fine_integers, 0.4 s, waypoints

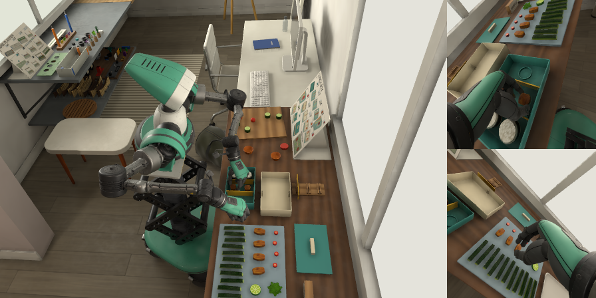R 371 -457 1056, 0 0 -100, 98 17 -1, 13, tips 15 33 125, 24 61 125, 6 61 125, -10 40 66, -21 39 59. L 332 -159 889, -26 -8 -96, -70 70 13, 17, tips 15 -23 124, 15 -67 126, 7 -44 69, -10 -41 61, -22 -39 56. Base. Camera 475 -1284 2214, -11 72 -69, 99 9 -7
37141,-45659,105631,-20173,-24070,92,1269,1504,3317,12482,2362,6059,12548,619,6112,12533,-963,4029,6560,-2140,3939,5924,33153,-15885,88888,11243,-26311,-397,1728,1471,-2316,12414,1465,-6694,12566,652,-4395,6883,-964,-4071,6149,-2151,-3947,5558,0,0,0

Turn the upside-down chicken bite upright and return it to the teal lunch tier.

37111,-45670,105661,-20174,-24071,94,1301,1503,3297,12486,2366,6023,12555,617,6105,12535,-964,4039,6527,-2122,3938,5927,33126,-15867,88937,11243,-26313,-397,2075,1481,-2078,12427,1459,-6924,12585,641,-4392,6870,-971,-4090,6145,-2132,-3944,5548,14,-16,-1
